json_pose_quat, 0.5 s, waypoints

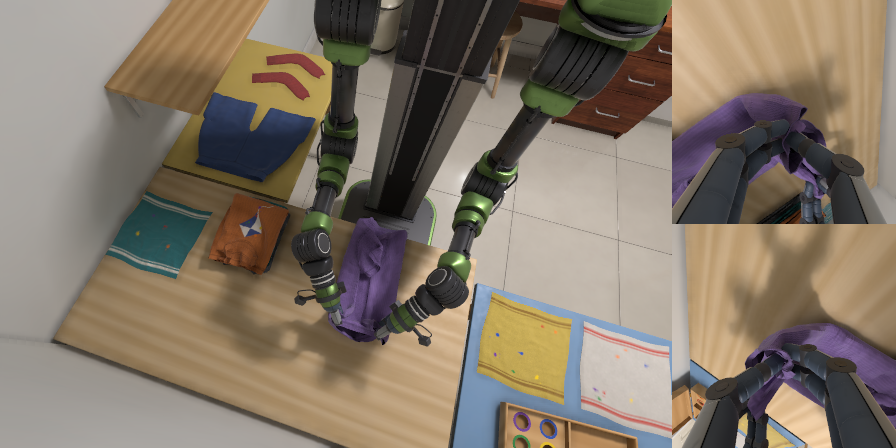R 588 -83 123, 24 29 -93, -78 -51 -36, 0, tips 0 -8 144, 12 6 145, -12 6 146. L 587 47 121, 23 -29 -93, 78 -51 35, 0, tips 0 10 145, 12 -3 145, -12 -2 146. Base. Camera 736 -52 1081, -39 -11 -91, -30 95 1
{"right": {"position": [0.588, -0.083, 0.123], "rotation": [0.186, -0.867, 0.460, -0.039], "gripper": 0.000, "thumb": [0.000, -0.008, 0.144], "index": [0.012, 0.006, 0.145], "middle": [-0.012, 0.006, 0.146]}, "left": {"position": [0.587, 0.047, 0.121], "rotation": [0.184, 0.869, 0.459, 0.034], "gripper": 0.000, "thumb": [0.000, 0.010, 0.145], "index": [0.012, -0.003, 0.145], "middle": [-0.012, -0.002, 0.146]}, "base": [0.000, 0.000, 0.000]}

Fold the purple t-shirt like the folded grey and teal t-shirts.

{"right": {"position": [0.583, -0.083, 0.126], "rotation": [0.187, -0.867, 0.460, -0.040], "thumb": [0.000, 0.012, 0.133], "index": [0.012, -0.009, 0.138], "middle": [-0.012, -0.010, 0.138]}, "left": {"position": [0.583, 0.046, 0.124], "rotation": [0.185, 0.868, 0.459, 0.035], "thumb": [0.000, -0.011, 0.134], "index": [0.012, 0.011, 0.138], "middle": [-0.012, 0.014, 0.137]}, "base": [-0.111, 0.000, 0.002]}
